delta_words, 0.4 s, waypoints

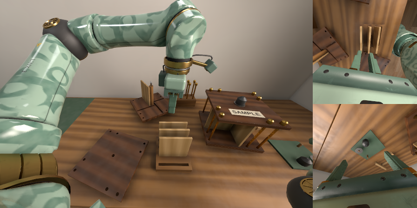R 582 311 172, 21 94 27, -81 1 59, 110. L 52 214 271, -1 100 2, -21 1 -98, 22. Base. Head 36 37. Camera 1214, 0 60 80, 100 0 0

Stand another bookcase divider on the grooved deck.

R right 0 L right 22 down 45 near 54 ccw 10 tipright 1 B500500500
